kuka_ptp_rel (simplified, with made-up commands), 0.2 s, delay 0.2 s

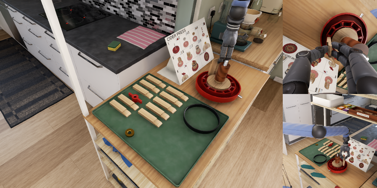R joints 101 55 -121 84 -70 10 -16, 793 -556 164, -3 1 -100, -70 72 3, 5, tips 0 -15 176, 15 12 178, -15 12 178. Torso joints 898. Base. Camera 296 295 736, 61 -38 -69, -53 -85 -1

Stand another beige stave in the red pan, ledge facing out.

GRIP(11.6)
SET_thumb({thumb_x 0.0, thumb_y -2.3, thumb_z 0.1})
SET_index({index_x 0.0, index_y 3.6, index_z 0.2})
SET_middle({middle_x 0.0, middle_y 3.6, middle_z 0.3})
